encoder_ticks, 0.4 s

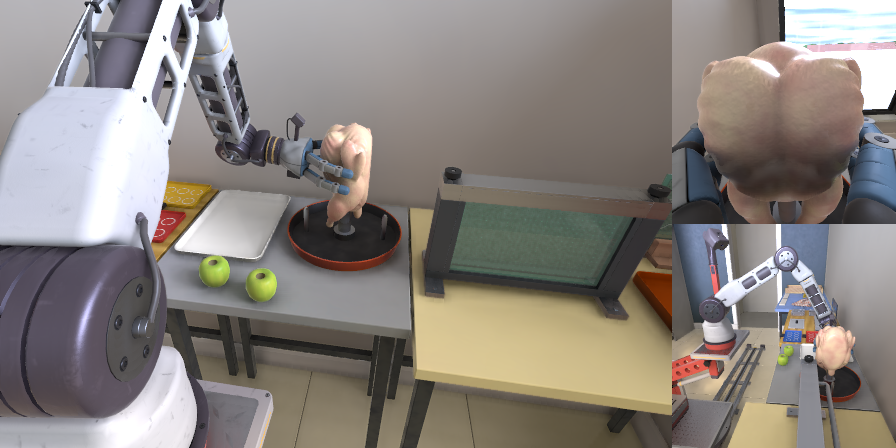R joints -8 52 98 101 -88 60, 856 -163 184, 0 -99 -13, -100 0 0, 126, tips 18 -76 144, 18 74 145, -18 74 145, -18 -74 145. Torso joints 414. Base. Camera 116 -235 520, 83 11 -55, 15 -99 3
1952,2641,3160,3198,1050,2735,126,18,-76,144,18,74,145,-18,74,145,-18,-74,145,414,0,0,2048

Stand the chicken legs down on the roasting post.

1953,2638,3165,3199,1053,2737,118,19,-47,150,17,16,147,-19,19,148,-19,-10,146,414,0,0,2048
